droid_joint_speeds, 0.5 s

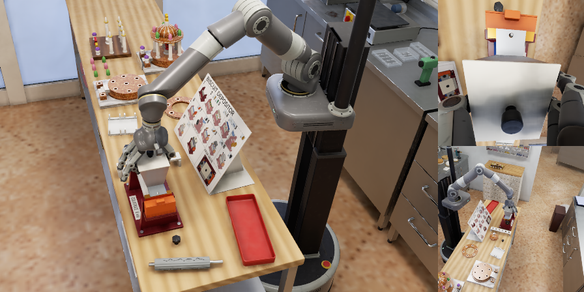R joints -35 42 -13 88 -4 55 -8, 632 272 190, 7 2 -100, 98 21 7, 65, tips 0 -49 175, 30 95 176, 0 39 178, -30 94 176. Torso joints 898. Base. Camera 625 1538 1333, -14 -76 -64, -99 13 5

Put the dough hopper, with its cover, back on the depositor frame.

[0.00, -0.01, 0.00, 0.00, -0.01, 0.01, 0.00, 0.35, 0.000, -0.053, 0.002, 0.000, 0.034, -0.018, 0.000, 0.074, 0.007, 0.000, 0.038, -0.020, 0.000, 0.000, 0.000, 0.000]
